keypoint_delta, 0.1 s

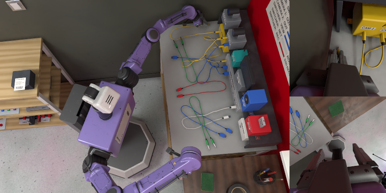R 111 1221 126, 0 100 0, -31 0 -95, 94. L 323 1509 1102, 64 76 8, 3 9 -100, 10. Base. Camera 1528, -6 93 36, 100 7 0

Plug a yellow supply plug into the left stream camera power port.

R500500500 L499500500500500505501501495 B500500500
